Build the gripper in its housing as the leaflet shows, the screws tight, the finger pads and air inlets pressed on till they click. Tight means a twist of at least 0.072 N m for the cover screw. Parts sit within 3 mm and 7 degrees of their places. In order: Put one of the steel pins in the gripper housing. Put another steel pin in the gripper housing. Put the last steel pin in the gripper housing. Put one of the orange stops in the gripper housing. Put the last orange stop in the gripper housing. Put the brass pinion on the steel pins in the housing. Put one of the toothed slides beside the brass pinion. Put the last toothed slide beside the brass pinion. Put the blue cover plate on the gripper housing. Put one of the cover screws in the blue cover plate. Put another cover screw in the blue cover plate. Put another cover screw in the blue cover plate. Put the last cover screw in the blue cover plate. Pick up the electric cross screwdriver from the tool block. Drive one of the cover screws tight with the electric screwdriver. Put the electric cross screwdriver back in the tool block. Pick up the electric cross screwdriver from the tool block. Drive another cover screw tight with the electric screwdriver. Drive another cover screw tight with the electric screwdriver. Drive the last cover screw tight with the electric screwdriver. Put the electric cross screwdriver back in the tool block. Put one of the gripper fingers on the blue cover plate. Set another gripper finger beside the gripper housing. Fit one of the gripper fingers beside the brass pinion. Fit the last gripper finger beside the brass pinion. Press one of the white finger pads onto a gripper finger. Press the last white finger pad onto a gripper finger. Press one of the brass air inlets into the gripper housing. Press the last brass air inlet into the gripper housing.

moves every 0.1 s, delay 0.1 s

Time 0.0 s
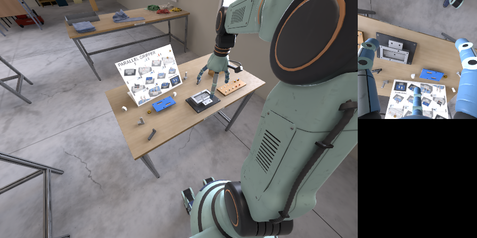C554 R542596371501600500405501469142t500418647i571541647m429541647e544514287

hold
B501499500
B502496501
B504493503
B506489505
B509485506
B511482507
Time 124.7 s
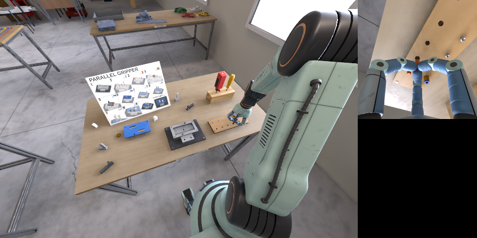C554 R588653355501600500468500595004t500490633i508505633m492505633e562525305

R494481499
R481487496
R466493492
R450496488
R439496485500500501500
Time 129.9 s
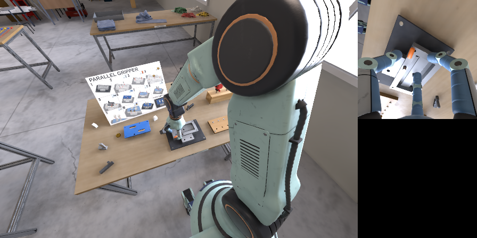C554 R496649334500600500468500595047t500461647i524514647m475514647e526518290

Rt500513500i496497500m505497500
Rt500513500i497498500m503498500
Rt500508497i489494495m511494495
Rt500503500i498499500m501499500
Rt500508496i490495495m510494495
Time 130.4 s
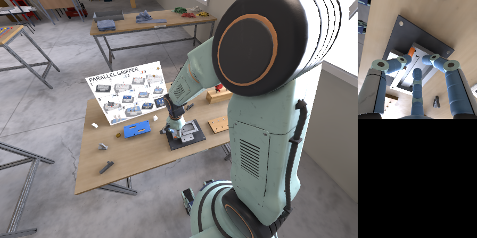C554 R496649334500600500468500595020t500480647i515508646m485509646e526518290

R500499500t500500501i504502502m496502502
Rt500501501i504502502
R500498499
R500497499500499500500
R500497499
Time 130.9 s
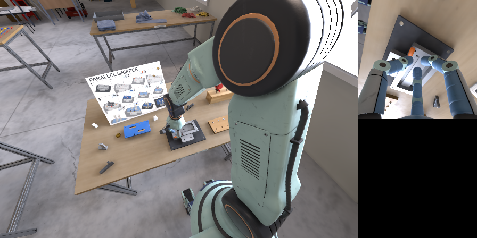C554 R496648334500600500468500595018t500482647i515508647m486508646e526517289

R500498499500499500500
R500498498
R500498498500498500500
R500498499
R500498499500499500500
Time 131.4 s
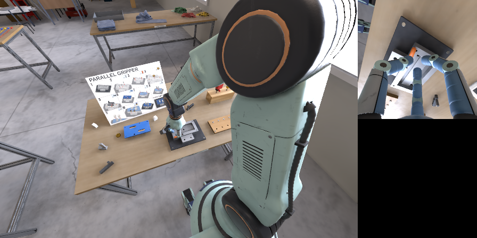C554 R496647333500600500466500594019t500483647i515509647m485509647e527517288

R499499499500499500500
R499499499500498500500
R500498499
R500498498500499500500
hold
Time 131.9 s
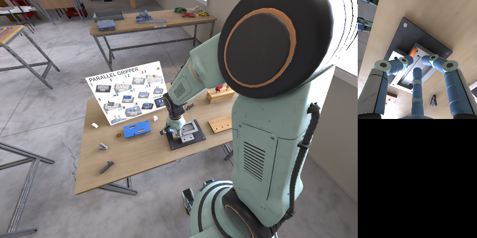C554 R496646333500600500464500593019t500483647i515509647m485509647e527516287

R500499499500499500500
R500499499500498500500
R500499498
R500499498500499500500
R500499499500499500500
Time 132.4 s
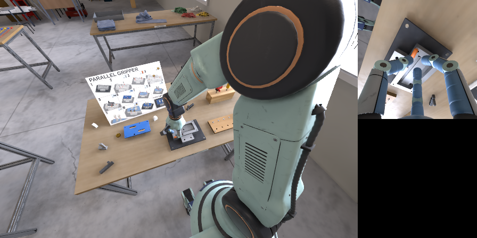C554 R496645332500600500461500592019t500483647i515509647m485509647e528516286

R500499499500498500500
R500499498
R500499498500499499500
hold
R499500499500499500500
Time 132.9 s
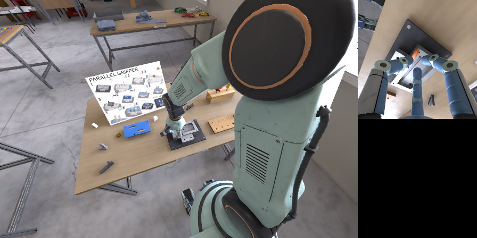C554 R496645331500600500459500591019t500483647i515509647m485509647e528515285

R500500498
R500499498500498500500
hold
R500500499
R500500499500499500500
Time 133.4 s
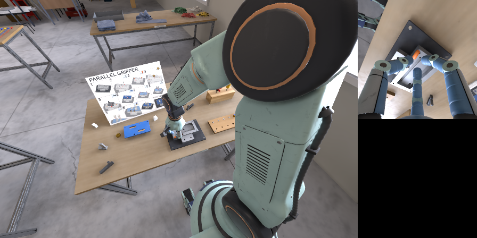C554 R496644330500600500457500590019t500483647i515509647m485509647e528515285

hold
R500501499
hold
R500502500
R500502501
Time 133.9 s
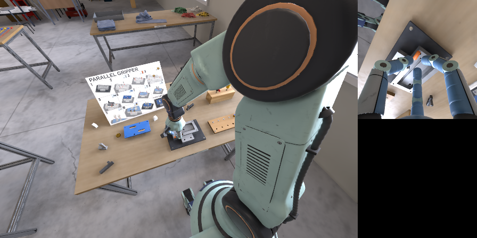C554 R496645330500600500456500590019t500483647i515509647m485509647e528515285

R500502500
hold
R500501500
hold
hold
R500506500
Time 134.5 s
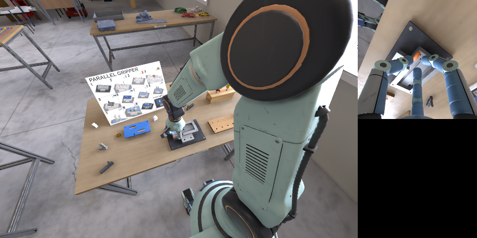C554 R496646330500600500456500590019t500483647i515509647m485509647e528515285

R500511500
R500511500499500500500
R499509501
R500508501
R500507500
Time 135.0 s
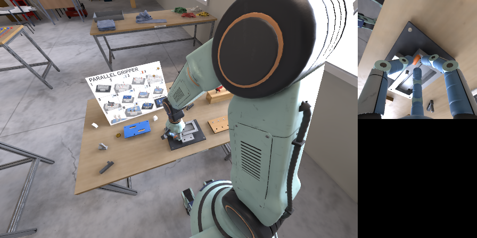C554 R495651330500600499456501590019t500483647i515509647m485509647e525518289

hold
hold
hold
R500501500
R500503500
hold
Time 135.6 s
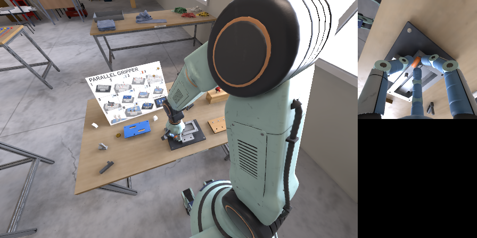C554 R495652330500600499456501590019t500483647i515509647m485509647e525518290

hold
R501503500m499501500
hold
R500503499
R500503499500500500500i500501501
Rm499501501
R501503500i501502501
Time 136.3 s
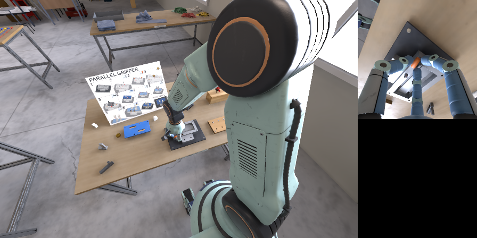C554 R495652330500600500456500590019t500482647i515508646m485508646e525518290

Rm499502501
R501502500
R500501500i501502501
R500501500m499502502
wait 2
Rt500505500i496497500m504498500
Rm504497500
Rt500505500i495497500m505497500
Rt500501500i499499500m501499500
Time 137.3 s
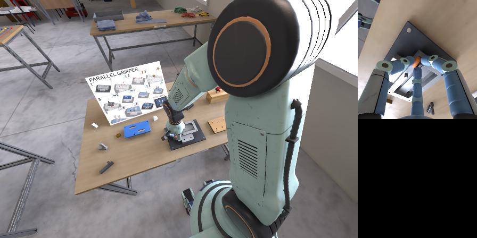C554 R495652330500600500456500590014t500486647i513508647m487508647e525518290

Rt500504497i495497497m504497497
Rt500505497i494496496m505497496
Rt500506497i494496497m506496497
Ri496497498
Ri499497499m503496499
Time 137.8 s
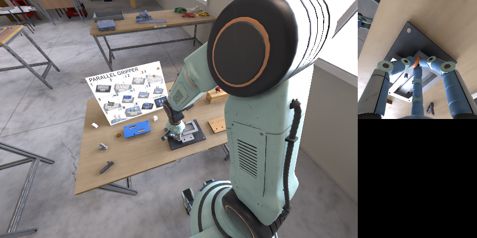C554 R495652330500600500456500590009t500486646i510507645m490507645e525518290

Ri497497498m503497498
hold
R500499500
R500496500
R500494500
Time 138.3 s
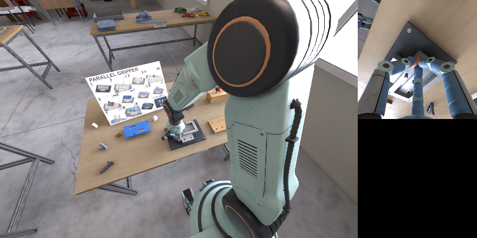C554 R495652330500600500456500590006t500488646i507507644m492507645e525518290

R500493500
R500493500
R500493500
R500495500
hold
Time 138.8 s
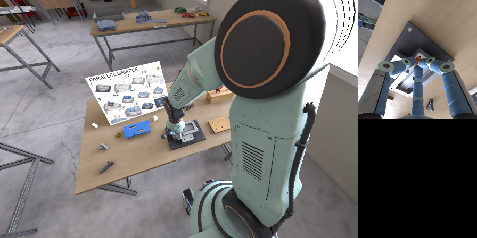C554 R495648330500600500456500590006t500488646i507507644m492507645e526517288

hold
hold
R497499503500502500500
R494498505500505500500
R491499507500508500500
R490501509500509500500
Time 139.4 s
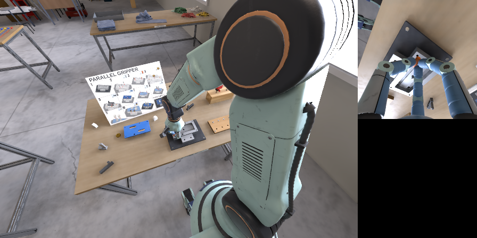C554 R494648331500600500461500592006t500488646i507507644m492507645e525517288

R493504507500506500500
R497506503
R499505500
hold
R500500500
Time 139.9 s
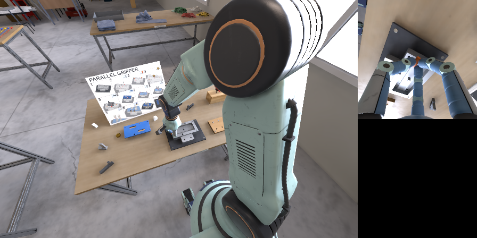C554 R491650334500600500468500595006t500488646i507507644m492507645e523519291

hold
R500500500500501500500
R500502500
R500505500
R501506500
R501505500
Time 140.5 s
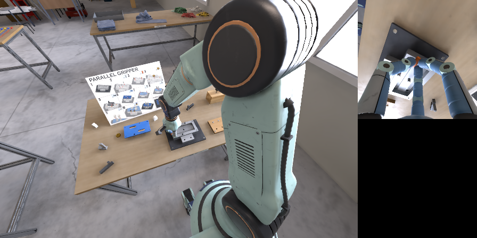C554 R491651334500600500468500595006t500488646i507507644m492507645e523519291

hold
hold
hold
R500501500
R500502500
R500502500
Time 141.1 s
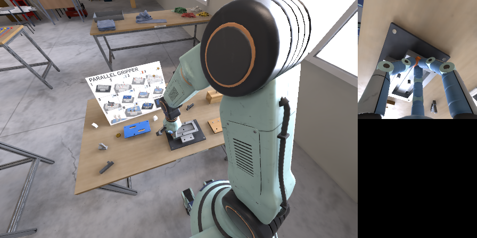C554 R491652334500600500468500595005t500488646i507507644m492507645e523520292

hold
hold
R500501500
R500500500
hold
R500500500
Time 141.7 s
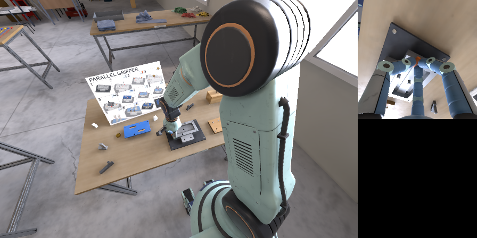C554 R491652334500600500468500595005t500488646i507507644m492507645e523520292

hold
hold
Rt500503499i500497500m501497500
Rt500499500i503499501m497499501
Rt500496501i506501502m494501502
Rt500495501i507502502m492502502
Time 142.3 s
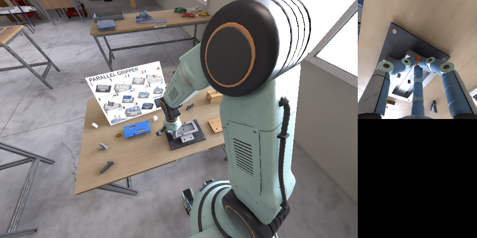C554 R491652334500600500468500595008t500486646i509507645m491507645e523520292

Rt500495500i507503501m493503501
Rt500497500i504502501m496502501
Rt500499500
hold
R500498500t500501500
R500496500
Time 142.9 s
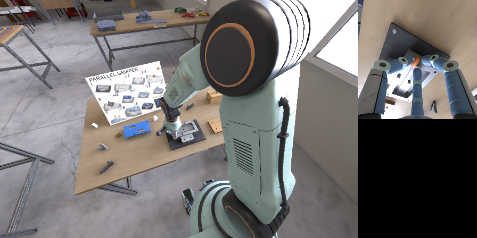C554 R491652334500600500468500595020t500482647i515509647m484509647e523520292

R500493500m501500500
R500491500
R500491500
R500493500
R500495500
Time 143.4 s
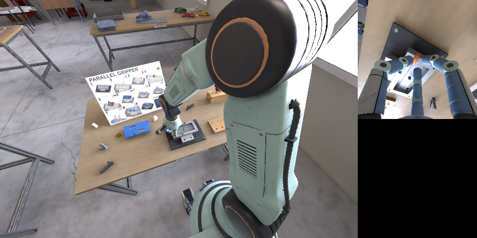C554 R491648334500600500468500595019t500483647i515509647m485509647e524518290

hold
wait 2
Rt500497501i502501501m497501501
Rt500481506i516509505m484509505
Rt500462505i536520505m464521505
Rt500445500i548527500m452528500
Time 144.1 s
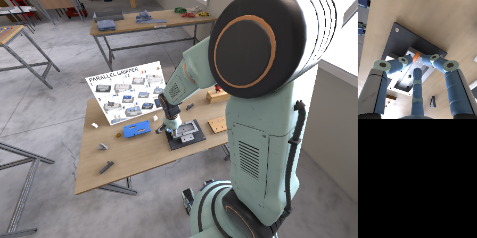C554 R491647334500600500468500595027t500478649i519511648m481511648e525518289

Rt500455495i542524495m458524495
Rt500470494
hold
hold
hold
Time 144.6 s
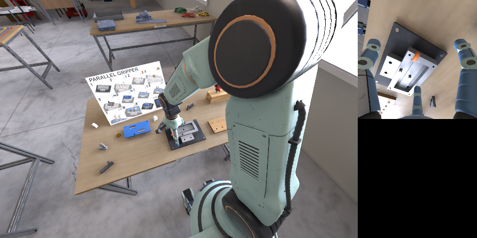C554 R491647334500600500468500595142t500419647i570540647m431540647e525518289

Rt500501500
R499496500t500513500i490494500m510494500
R499488500499500500500
R500481498498497498500t500511499i491495499m509495499
R500477495496492495500t500507499i492495499m508495499
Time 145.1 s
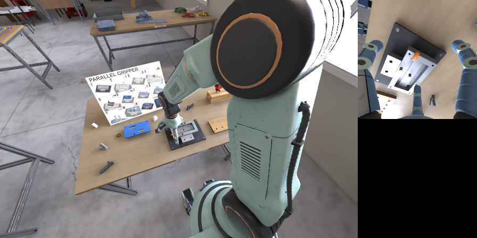C554 R491644334500600499468501595129t500428647i563536647m437536648e526517288

R500478493495489493500t500506500i491495500m509495500
R501484493494488492500t500505500i490494500m510494500
R501490493494488492500t500506500i489494500m510494500
R501494494495488492500t500507500i490494500m510494500
R501497495495489491500t500508500i490494500m510494500
